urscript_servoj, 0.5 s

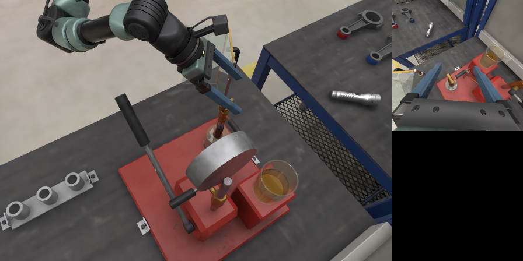R joints 64 59 -62 112 -99 80 -16, 537 24 320, 45 57 -68, 78 -62 0, 80. Torso joints 745. Camera 777 -267 798, -37 31 -88, 54 84 7
servoj([1.1234, 1.0348, -1.0747, 1.9539, -1.7214, 1.3945, -0.2785])
rq_move(0)
set_torso([0.745])

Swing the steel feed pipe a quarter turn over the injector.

halt
